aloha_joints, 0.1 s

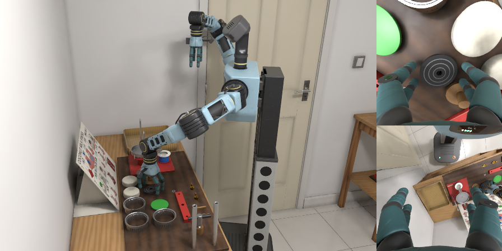R joints 151 44 -98 113 -35 103 163, 281 -130 526, 0 0 -100, 0 100 0, 112, tips 19 -66 131, 19 66 131, -19 66 131, -19 -66 131. L joints 81 62 -117 97 -100 57 15, 432 326 37, 0 0 -100, 91 -41 0, 83, tips 19 49 131, 19 -50 131, -19 -50 131, -19 49 131. Torso joints 777. Base. Camera 87 1698 967, 11 -91 -40, -99 -13 1
[1.418, 1.074, -2.035, 1.698, -1.743, 0.992, 0.268, 0.74, 0.019, 0.049, 0.131, 0.019, -0.050, 0.131, -0.019, -0.050, 0.131, -0.019, 0.049, 0.131, 2.639, 0.760, -1.717, 1.979, -0.619, 1.804, 2.850, 1.00, 0.019, -0.066, 0.131, 0.019, 0.066, 0.131, -0.019, 0.066, 0.131, -0.019, -0.066, 0.131, 0.777, 0.000, 0.000, 0.000]

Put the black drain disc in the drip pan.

[1.406, 1.066, -2.037, 1.686, -1.747, 0.978, 0.269, 0.67, 0.019, 0.044, 0.131, 0.019, -0.046, 0.131, -0.019, -0.045, 0.131, -0.019, 0.044, 0.131, 2.640, 0.760, -1.717, 1.979, -0.619, 1.805, 2.850, 1.00, 0.019, -0.066, 0.131, 0.019, 0.066, 0.131, -0.019, 0.066, 0.131, -0.019, -0.066, 0.131, 0.777, 0.000, 0.000, 0.000]
